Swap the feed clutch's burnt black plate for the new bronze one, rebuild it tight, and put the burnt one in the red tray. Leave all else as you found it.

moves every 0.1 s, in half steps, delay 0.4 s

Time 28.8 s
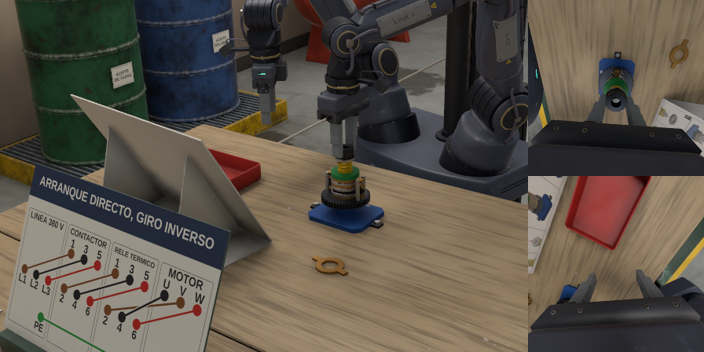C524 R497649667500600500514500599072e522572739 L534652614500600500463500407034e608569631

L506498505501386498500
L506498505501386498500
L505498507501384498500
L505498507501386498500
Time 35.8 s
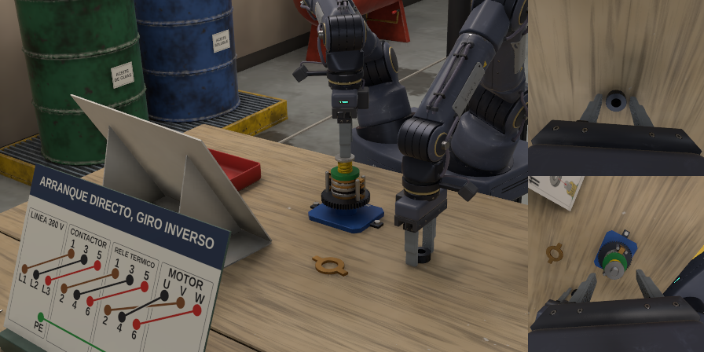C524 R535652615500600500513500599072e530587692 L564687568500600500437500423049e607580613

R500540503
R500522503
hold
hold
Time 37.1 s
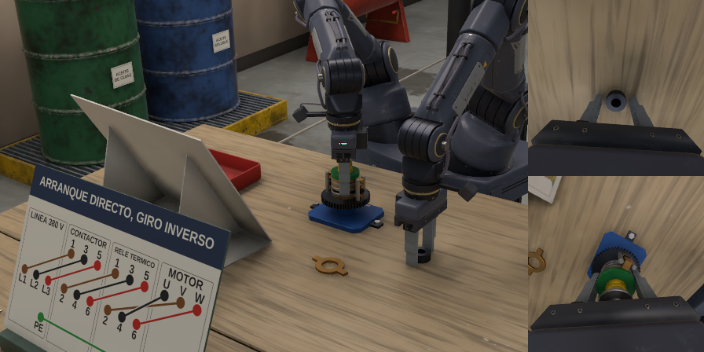C524 R534670614500600500513500599057e528591690 L564687568500600500437500423049e608580613

R500480503
R499462504
R501450506497500500500
R501442506
R501436506
R502444504
R500460503
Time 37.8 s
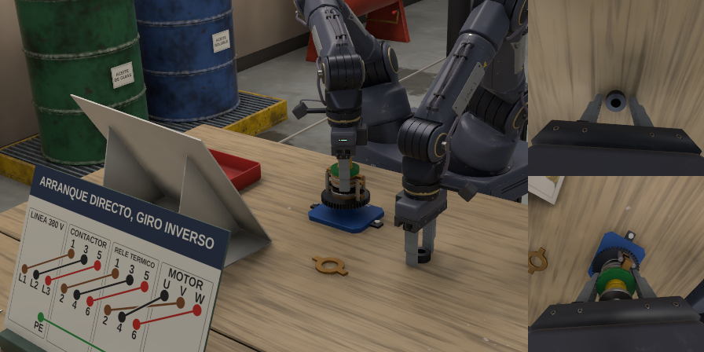C524 R534666614500600500513500599057e528589691 L564687568500600500437500423049e608580613

R502480501
R502490501
hold
hold
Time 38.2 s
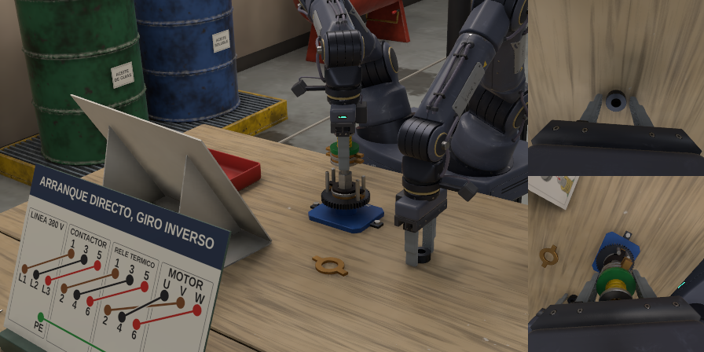C524 R534654615500600500513500599057e530587693 L564687568500600500437500423049e608579613

R500480503 L500474503498500499500
R499466504 L500448503498500499520
R493468515 L498420506
R483480528 L494404511
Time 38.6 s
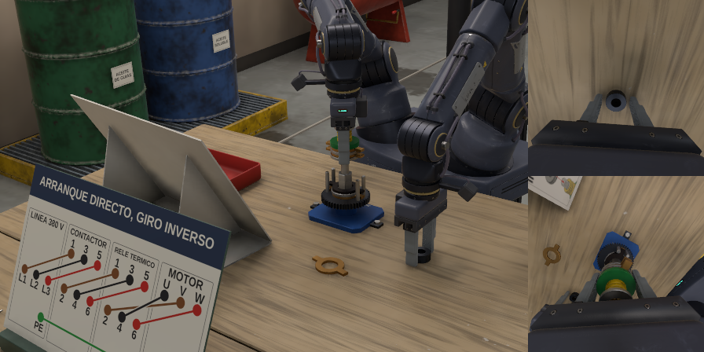C524 R534654614500600500513500599057e530586693 L564686568500600500437500423049e608580613

R468488546 L488396521
R458494563 L480396532
R451496571 L470406550
R451496571 L459418567
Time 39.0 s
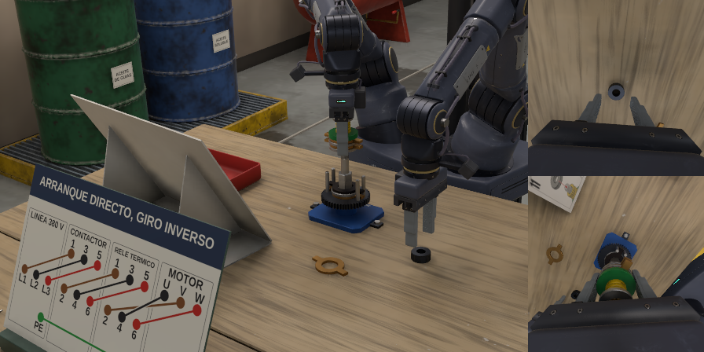C524 R533649617500600500513500599057e529584696 L564671569500600500437500423067e612575618

R453494572 L446440587
R452494574 L437464603e485488529
R450494576 L432484612500502500500
R449496574 L430496611
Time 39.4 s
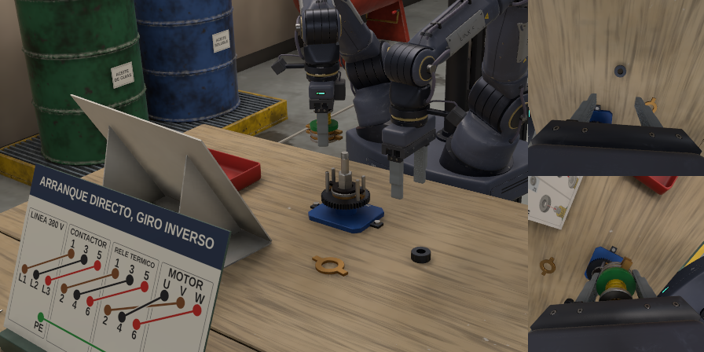C524 R521649633500600499513501599057e524579709 L556649581500600499437500423069e617570626

R451496571 L439502600
R453496572502500501500 L447506586
R453494572 L467526558
R457494568 L485552529
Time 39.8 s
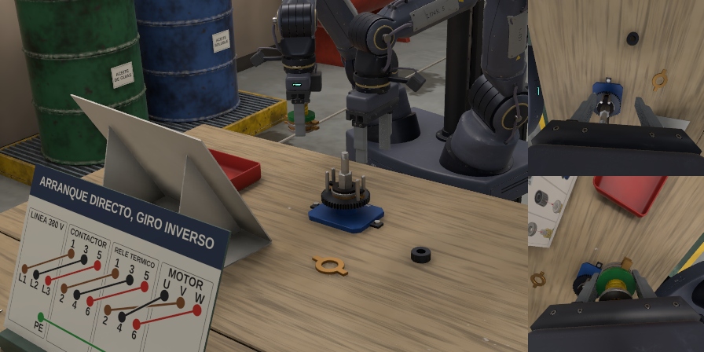C524 R510649649500600499513501599057e521575724 L541646604501600499436500423069e613568631

R466496552 L495568509
R476496537 L502574501
R488494518 L503568500
R495494509 L503558500
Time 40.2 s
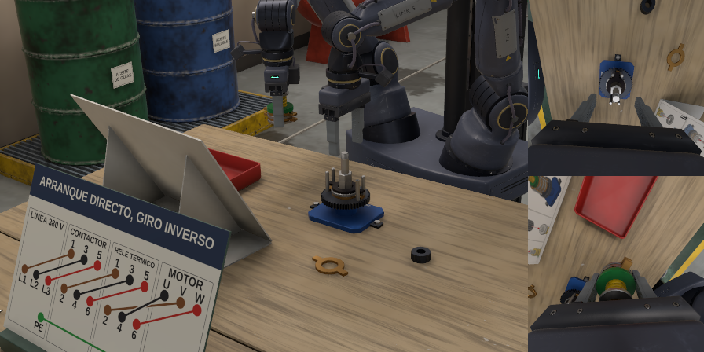C524 R500649664500600500513500599057e522572736 L534654615501600499436500423069e607569633

L503542500
R500496503 L503524500
L503508500
hold
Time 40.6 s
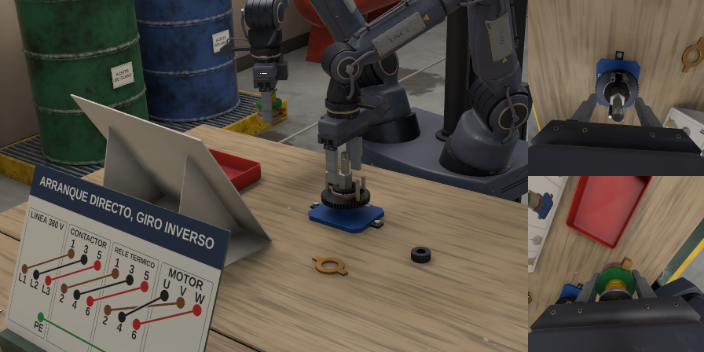C524 R497649667500600500513500599057e522572739 L534669615501600500436500423069e601571631

R503494502
hold
R502494501
hold
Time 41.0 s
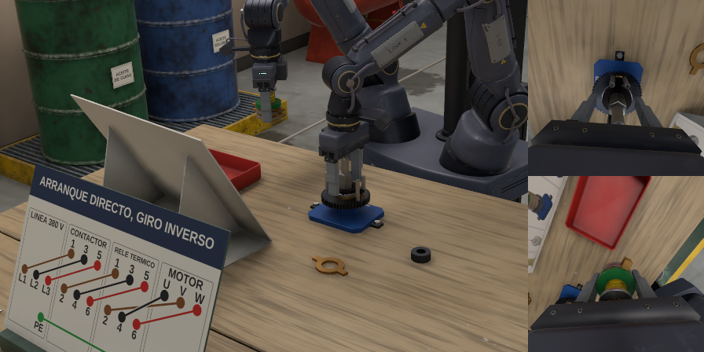C524 R497649667500600500513500599057e522572740 L534671615500600499436500423069e600572630

R501494498 L502500501
L503500500
hold
hold
hold
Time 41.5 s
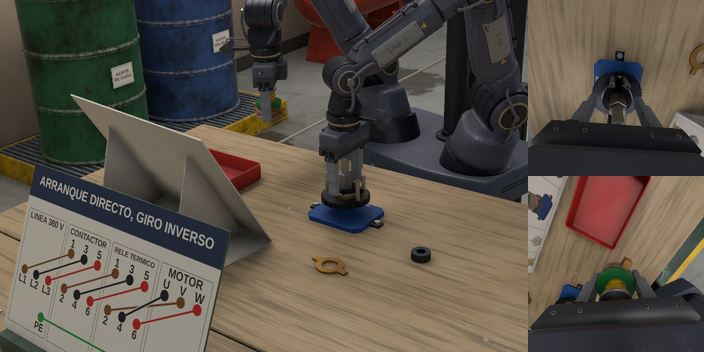C524 R497649668500600500513500599057e522572740 L534671615500600499436500423069e600572630

L502498501502500501500
L502496501502500501474
hold
hold
hold
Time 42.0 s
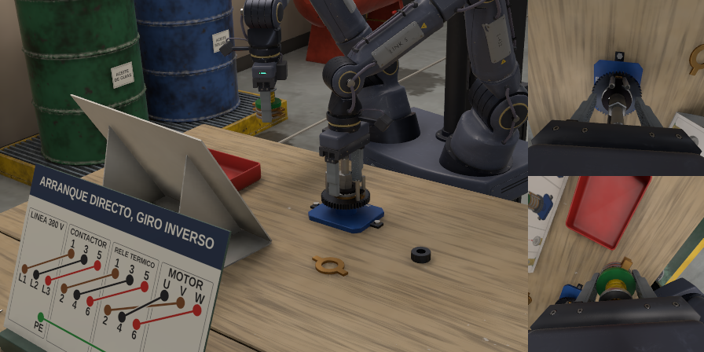C524 R497649667500600500513500599057e522572739 L535671615500600500436500423069e600572630

L503500502
hold
hold
L503496502
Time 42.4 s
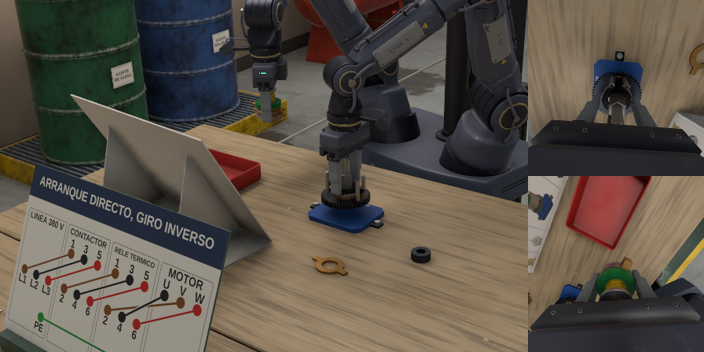C524 R497649667500600500513500599057e522572739 L534671614500600500436500423053e600572630

L503490502
L503472502
L503452502
L503430502
L503420502
L499416502
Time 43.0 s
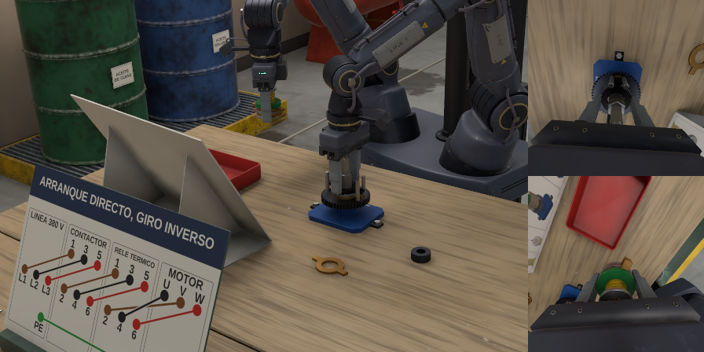C524 R497649667500600500513500599057e522572740 L534668614500600500436500423053e601571630

R503496500 L488428503
L458454508
L426480513
L398496519
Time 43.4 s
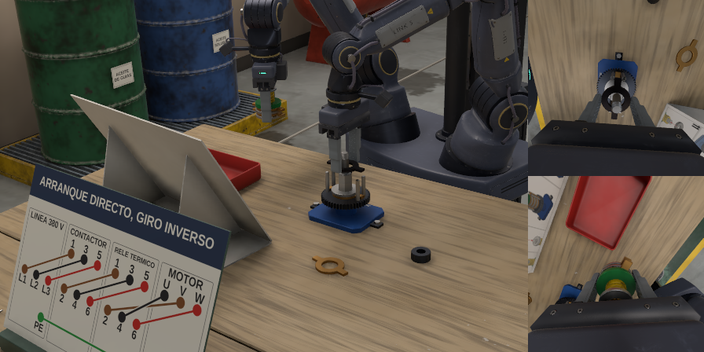C524 R497649667500600500513500599057e522572740 L535654615500600500436500423053e607569632

L386508522
L391532521
L408558516e404556511
L437582512
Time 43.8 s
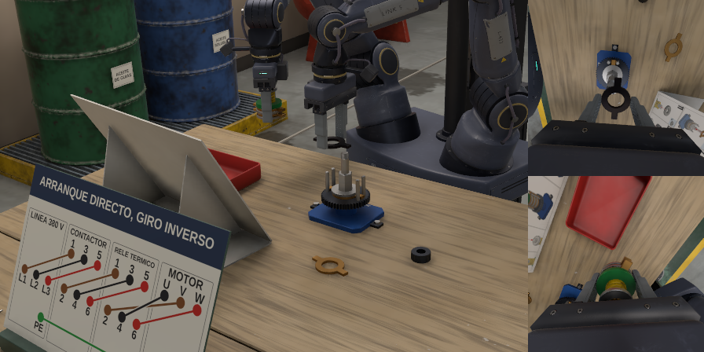C524 R497649667500600500513500599057e522572739 L523646616501600500436501423053e595572633

L464596507
L486602502
L499600502
L503590500
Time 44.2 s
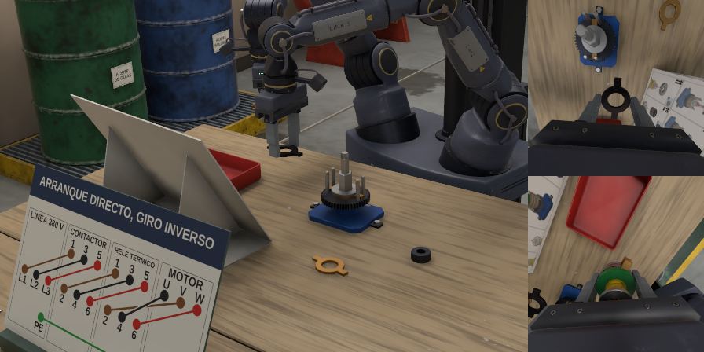C524 R497649667500600500513500599057e522572739 L500655620501600500436501423052e575584634

L503572500
L503546500
L503524500
hold
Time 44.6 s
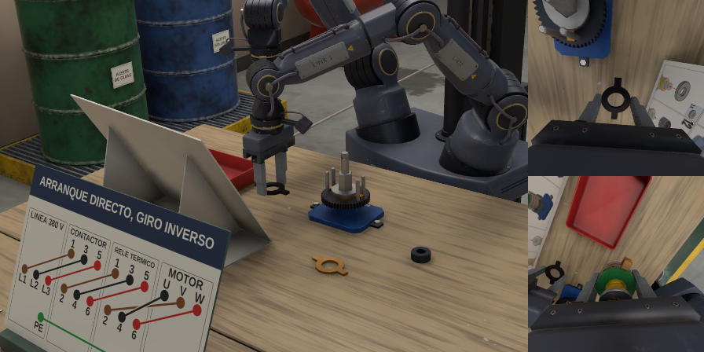C524 R497649667500600500513500599057e522572740 L497678621500600500436500423052e568590633

L504500501
hold
hold
L503500500500500500517
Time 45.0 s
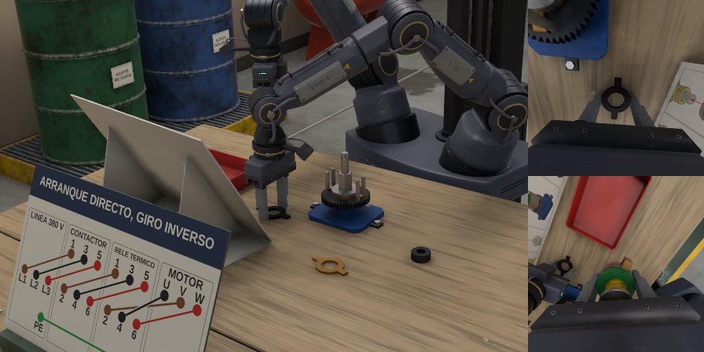C524 R497649667500600500513500599057e522572740 L497687621500600500436500423052e567593632

hold
hold
hold
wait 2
L502494501
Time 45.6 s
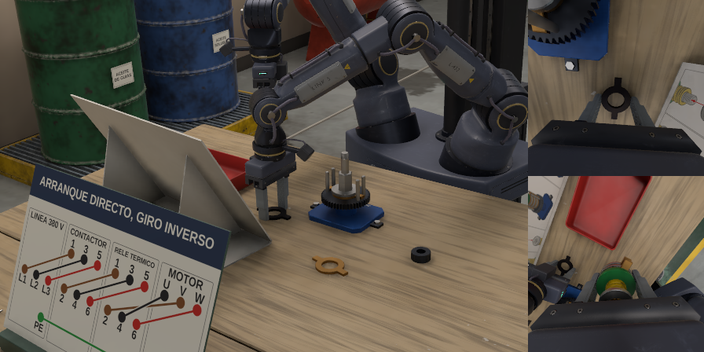C524 R497649667500600500513500599057e522572739 L497687621500600500436500423069e567593632

L503474500
L505452494500500500503
L514440473500502500500
L526442444500506500500
L539462411500510500500
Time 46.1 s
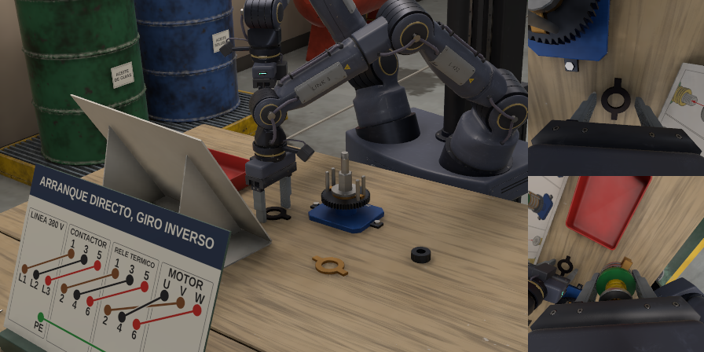C524 R497649667500600500513500599057e522572739 L497686621500600500436500423069e567592632

L550486392500512500500
L555500383500512500500
L556500378500512500500
L556498378500512500500
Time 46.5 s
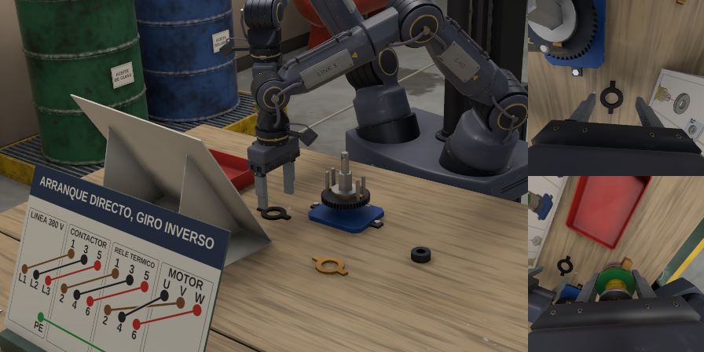C524 R497649667500600500513500599057e522572740 L501674612500600500434500425072e574588627

L556498381500512500500
L548500398500510500500
L538504420500508500500
L523518452
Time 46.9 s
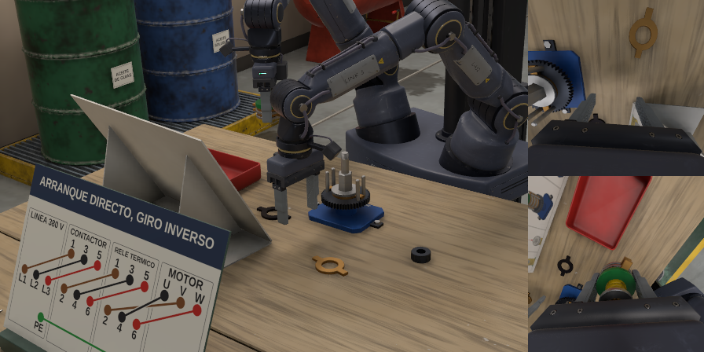C524 R497649667500600500513500599057e522572740 L512674586500600501427501432072e581591616

L511528480
L502522497497500500500
L502510501
L502502501
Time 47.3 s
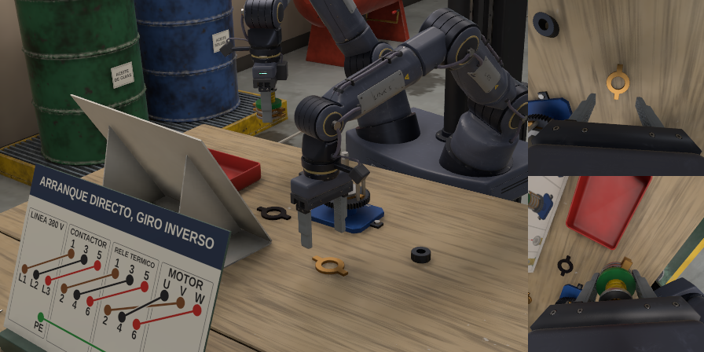C524 R497649667500600500513500599057e522572740 L522676564500600501422501437072e584597608

L502500501
hold
hold
L503512505500500500497
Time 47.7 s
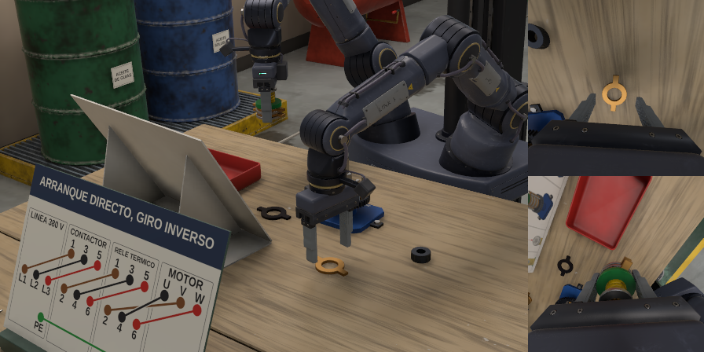C524 R497649667500600500513500599057e522572740 L522679564500600500422500437072e583597607

L504524508
L503528505
L503524502
L503516502
L500510503
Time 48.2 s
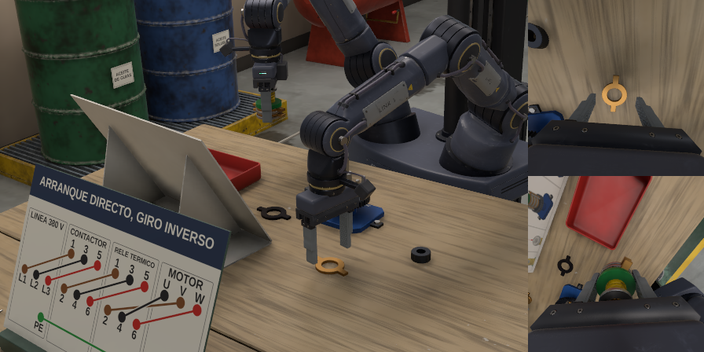C524 R497649667500600500513500599057e522572740 L522681564500600500422500437072e583598607

hold
L502500501
hold
hold
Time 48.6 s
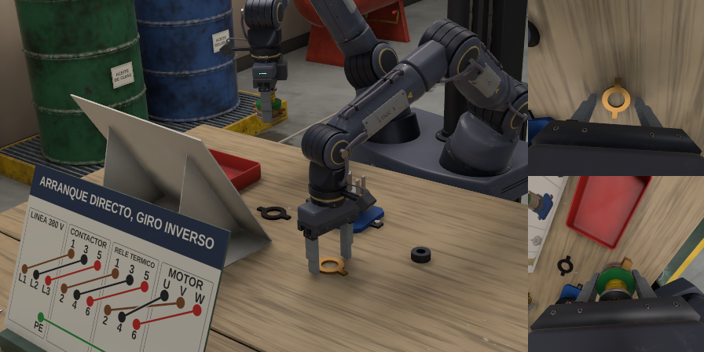C524 R497649667500600500513500599057e522572740 L522686565500600500422500437069e583599606

hold
L502498501500500500474
hold
hold
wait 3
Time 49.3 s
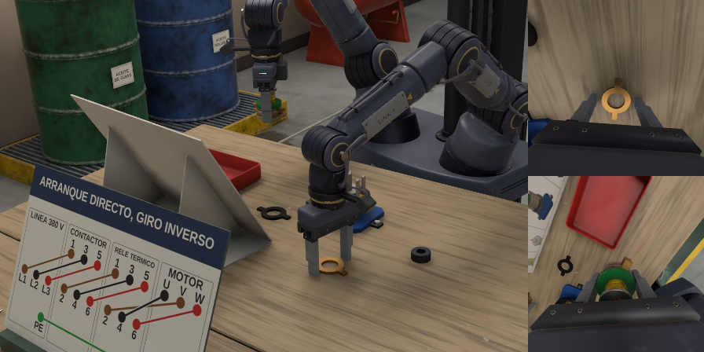C524 R497649667500600500513500599057e522572740 L522687564500600500422501437068e583599606

L500486503
L500462503
L502430504499498502500
L504402508499496502500
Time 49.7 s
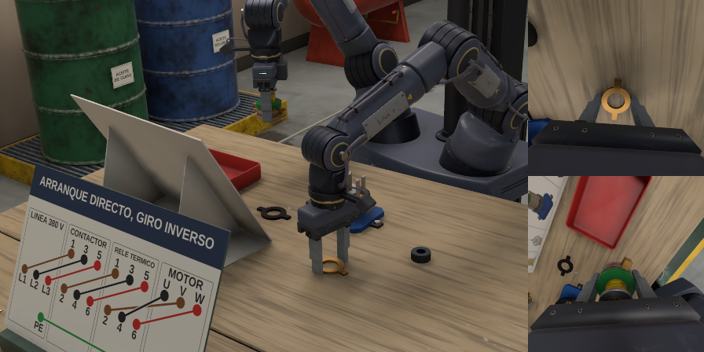C524 R497649667500600500513500599057e522572740 L522687565500600501422501437053e583599606

L506392518500494500500
L507388526500492500500
L511394544500490500500
L516400566501490498500
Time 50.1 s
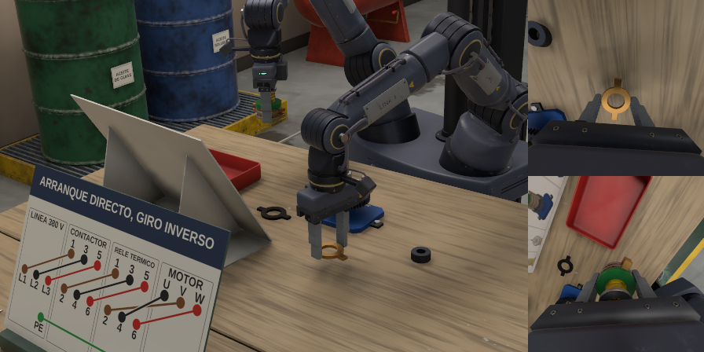C524 R497649667500600500513500599057e522572740 L523673565500600500423500436053e585594609

L523422590501490498500
L529448612500490500500
L532474627500490500500e554444558
L532490630501490498500
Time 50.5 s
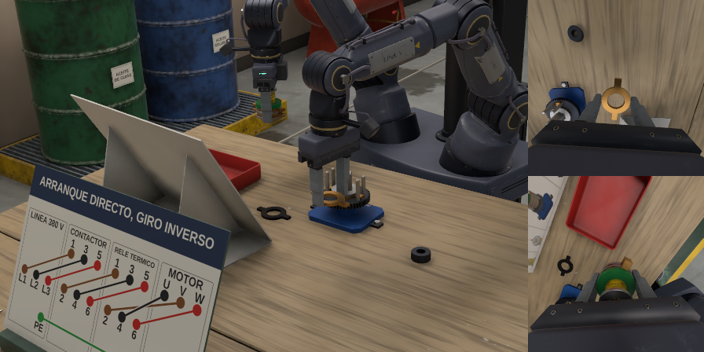C524 R497649667500600500513500599057e522572739 L525650575500600500428500431053e591583616

L529504618501490498500
L524516593
L516532561502496501500
L509548527
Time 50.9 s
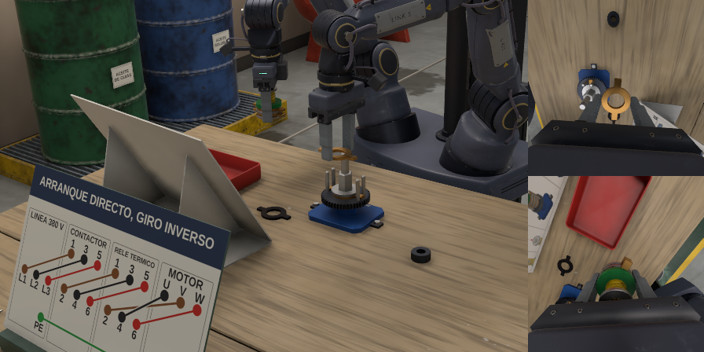C524 R497649667500600500513500599057e522572739 L531643601500600499433499426053e604571629

L504554508
L502552501
L502538501
L502518501500500500500
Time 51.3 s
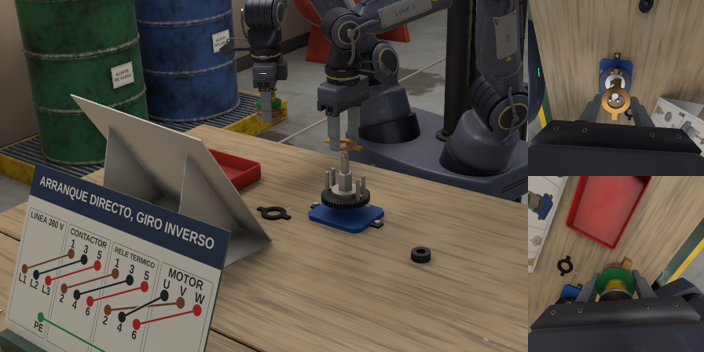C524 R497649667500600500513500599057e522572739 L534650615500600500436500423053e608569632

L502506501
hold
L503500500
hold
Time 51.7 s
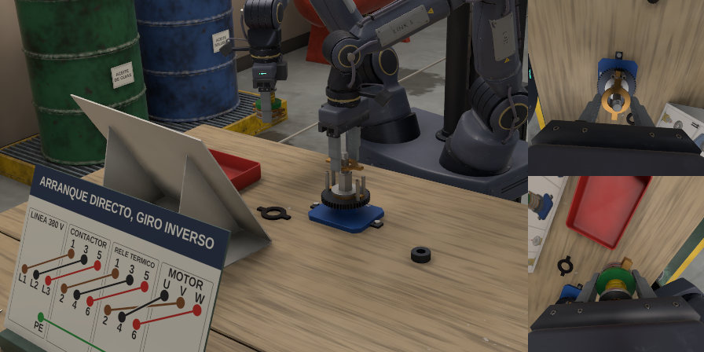C524 R497649667500600500513500599057e522572739 L534659615500600500436500423053e605570631

L502498501
hold
hold
L503504500
L504512498
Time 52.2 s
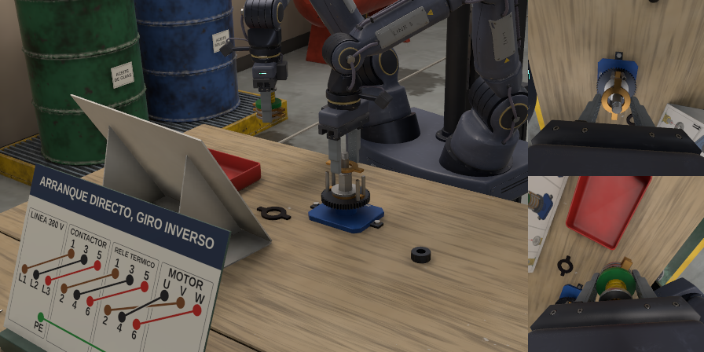C524 R497649667500600500513500599057e522572739 L534659615500600500436500423053e605570631

L504514498
L503516500
L503518500
L502520501
L502524501
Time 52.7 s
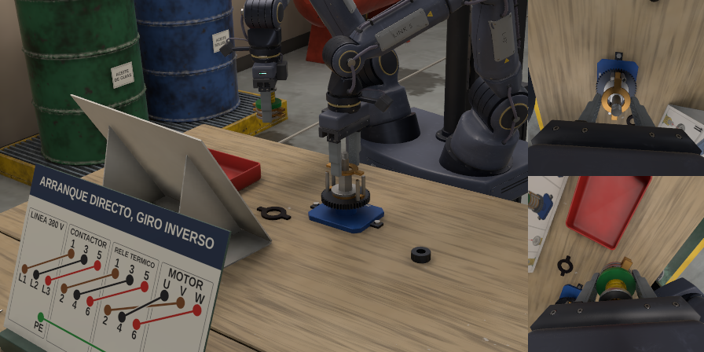C524 R497649667500600500513500599057e522572739 L535662614500600500436500423053e604570630

L502528501
L502524501
L502516501
hold
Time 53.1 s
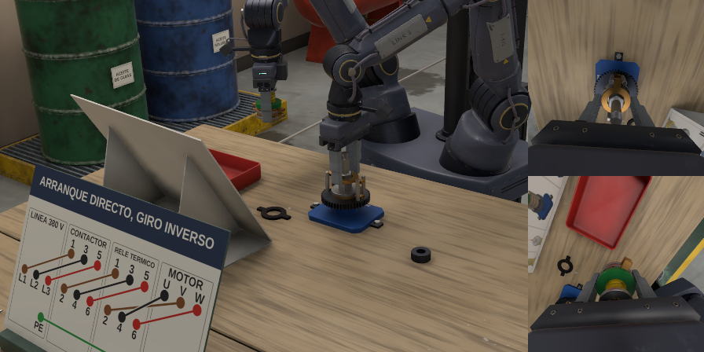C524 R497649667500600500513500599057e522572739 L535667614500600500436500423053e603571629

hold
hold
L503500500500500500515
hold
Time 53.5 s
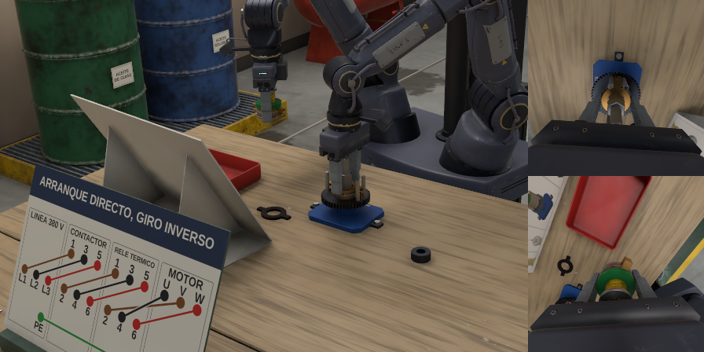C524 R497649667500600500513500599057e522572739 L534671614500600500436500423053e601572629

hold
hold
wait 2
L502484501
L502460501
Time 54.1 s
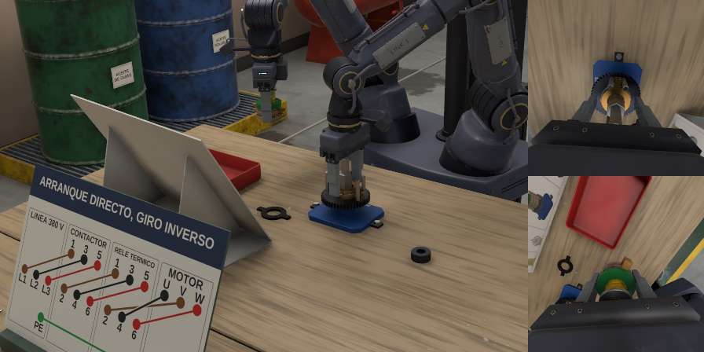C524 R497649667500600500513500599057e522572739 L535671614500600500436500423068e601572629

R508494493 L500430503
R518494481 L500402503
R530494462 L504400498
R541494445 L510420490
R549494434 L523448467498500499488
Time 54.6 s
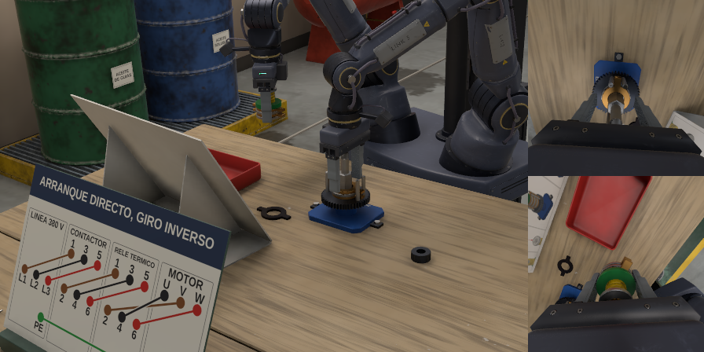C524 R497649667500600500513500599057e522572739 L535663614500600500436500423068e604571630

R551496433 L544478435
R551496433498500499500 L560496408
R551494433 L570500392
R551494433 L574508387
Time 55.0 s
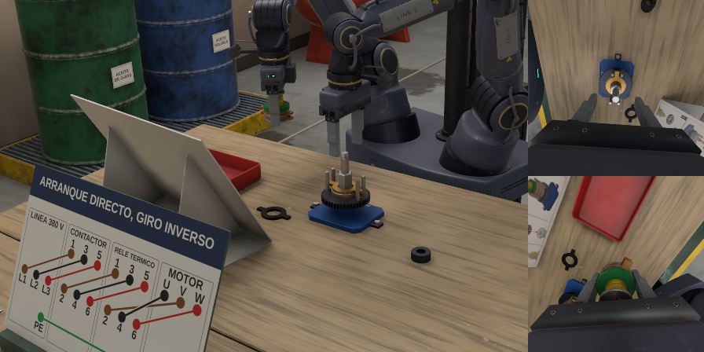C524 R504649657500600500513500599057e521574730 L536646612500600500436500423068e611568631

R551494433 L574524390500500500500
R551494433 L566548404
R551496433 L551574423
R549496434 L535592446
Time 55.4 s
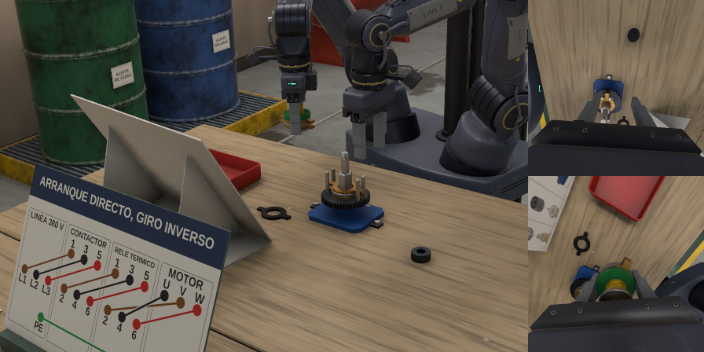C524 R516649640500600500513500599057e522577717 L551646588500600500436500423056e617569628

R547494438 L523604467
R541494445 L512596484
R531496461 L505572497e472518480
R517494478 L502544501
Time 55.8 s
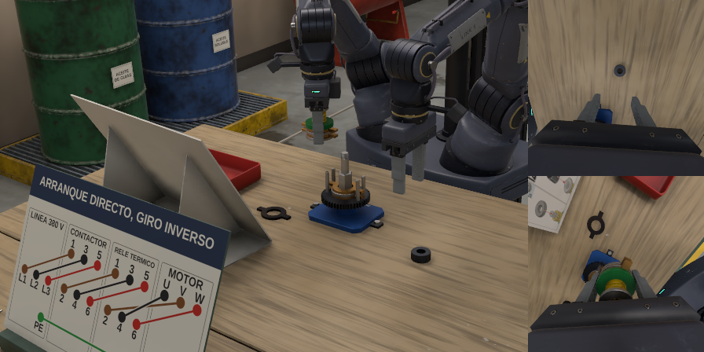C524 R527649625500600500513500599057e526581703 L562661570500600501436501423056e615573620

R509494492 L499520504
R505494497 L500508503
hold
hold
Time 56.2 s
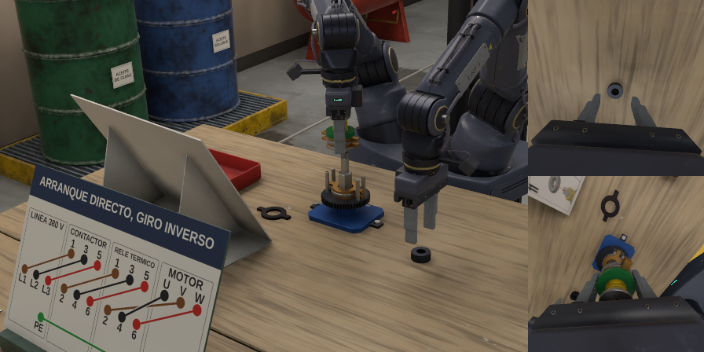C524 R534649615500600500513500599057e530586694 L564677568500600500436501423056e610577616

R500494503 L500498503
hold
hold
hold
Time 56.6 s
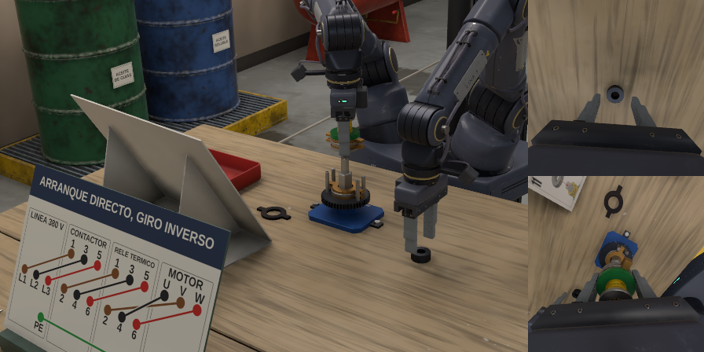C524 R535649614500600500513500599057e531586693 L564679568500600500436500423056e610577615

hold
L499496504
R501496506
hold
R499494504
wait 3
R502504504
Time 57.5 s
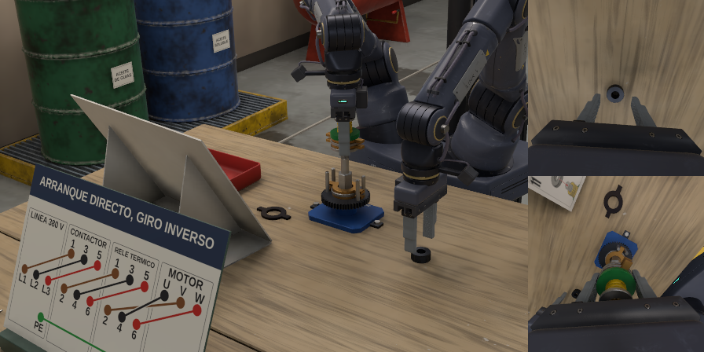C524 R534649614500600500513500599057e531586693 L564679568500600500436500423056e610577615

R502514504502500501500
R500522503
R500526503
R500528503
R502526504
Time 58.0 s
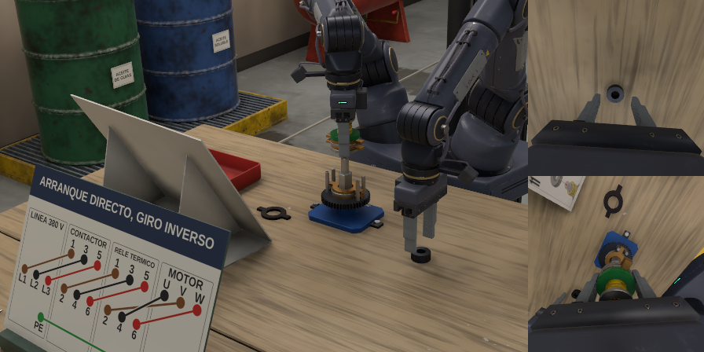C524 R535652615500600501513499599057e531586693 L564679568500600500436500423056e610577615

R500524503
R500526503
R501528506
R501528506
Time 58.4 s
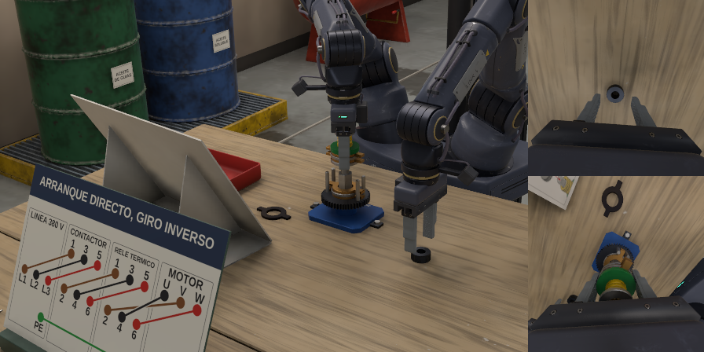C524 R535659615500600501513499599057e530588692 L564679568500600500436500423056e610577615

R502528507
R502526507
R502518507
R502510507
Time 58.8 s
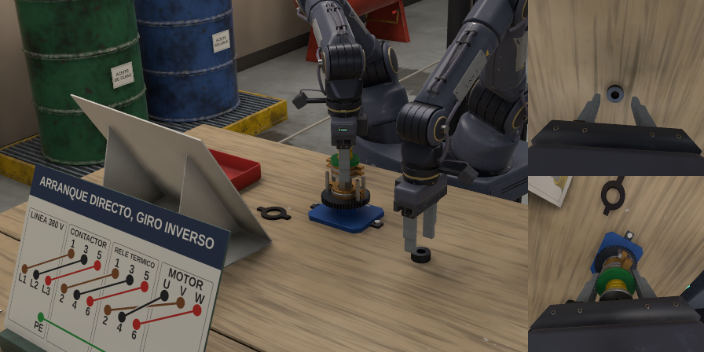C524 R534665614500600500513500599057e529589691 L564679568500600500436500423056e610577615

R502502507
hold
hold
R500494503500500500500
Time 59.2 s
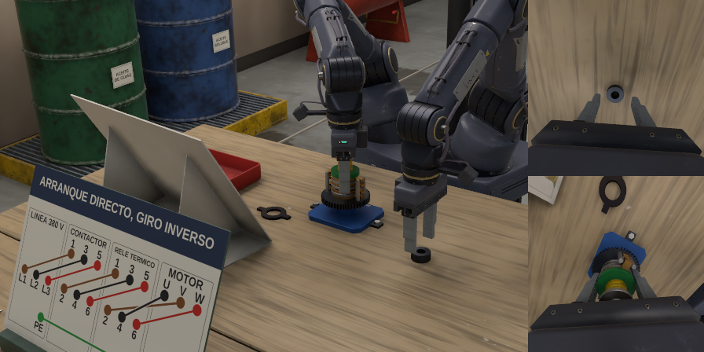C524 R534670614500600500513500599057e528590690 L564679568500600500436500423056e610577615

hold
hold
hold
R500498503500500500515
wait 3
R502492504
R501474506
